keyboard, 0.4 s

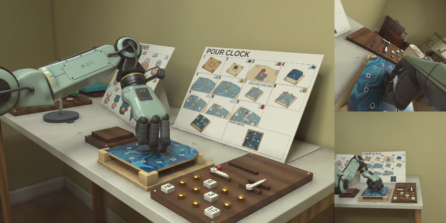R -33 306 823, 1 100 0, 45 0 -89, 8, tips 22 37 128, 24 74 131, 8 53 76, -13 51 68. Camera 1164, 0 24 97, 100 0 0

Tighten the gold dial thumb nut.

> f1 s1 q8 thumb -1 -5 2 index -1 7 3
